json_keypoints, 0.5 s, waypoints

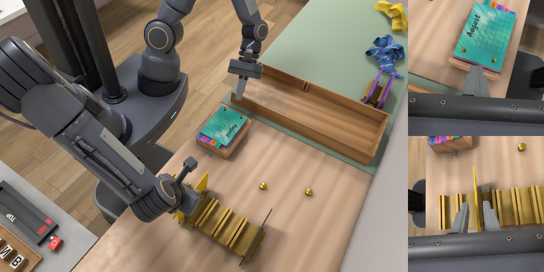R 412 -186 132, -1 57 -82, 100 -5 -5, 22. L 354 214 110, 14 -63 -77, -98 -22 0, 0. Base. Camera 626 -473 849, -31 51 -80, 85 52 0
{"right": {"points": [413.5, -254.9, 230.6, 391.1, -185.0, 133.4, 433.4, -187.1, 131.4]}, "left": {"points": [337.0, 288.9, 201.7, 344.1, 211.4, 109.9, 363.7, 215.7, 109.9]}, "base": [0.0, 0.0, 0.000]}

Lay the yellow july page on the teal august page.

{"right": {"points": [410.8, -256.0, 182.1, 388.4, -186.0, 84.9, 430.8, -188.1, 82.9]}, "left": {"points": [337.3, 288.8, 201.6, 344.2, 211.1, 109.8, 364.1, 215.6, 109.8]}, "base": [0.1, 0.0, 0.000]}
